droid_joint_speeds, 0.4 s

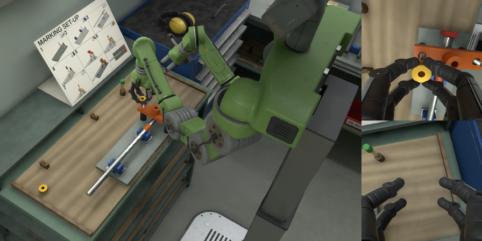R joints 10 -18 54 87 142 115 -129, 552 -283 181, 48 -8 -87, -17 -99 0, 52, tips 19 -34 146, 18 35 147, -18 34 146, -18 -34 146. L joints -30 25 30 59 115 154 150, 536 -61 164, -1 1 -100, -100 -9 1, 5, tips 19 9 146, 18 -11 146, -18 -10 145, -18 8 146. Torso joints 813. Base. Camera -74 878 1315, 28 -60 -75, -86 -51 10

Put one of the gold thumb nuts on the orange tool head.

[0.00, 0.00, 0.00, 0.00, 0.00, 0.00, 0.00, 0.59, 0.000, 0.000, 0.000, 0.000, 0.000, 0.000, 0.000, 0.000, 0.000, 0.000, 0.000, 0.000, -0.05, 0.07, -0.18, 0.08, 0.09, -0.11, 0.35, 1.00, 0.000, 0.000, 0.000, 0.000, 0.000, 0.000, 0.000, 0.000, 0.000, 0.000, 0.000, 0.000, 0.000, 0.000, 0.000, 0.000]
